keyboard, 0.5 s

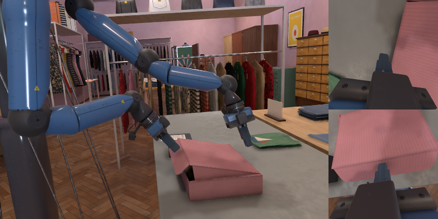R 18 303 849, 61 79 5, 7 0 -100, 0. L 283 311 869, 28 94 -18, -96 27 -7, 0. Base. Camera 430, -1 19 98, 100 7 0

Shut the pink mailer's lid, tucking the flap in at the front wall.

L> f40
